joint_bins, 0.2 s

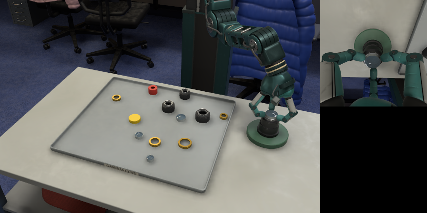R joints -38 27 83 15 -72 157, 464 334 81, 0 0 -100, -48 -88 0, 39, tips 0 -30 136, 23 13 136, -23 13 136. Torso joints 793. Base. Camera 1368 308 755, -75 -28 -60, -34 94 -1

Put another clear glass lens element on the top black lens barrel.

128 128 128 128 128 128 72 128 128 128 129 129 128 127 129 128 128 128 128 128
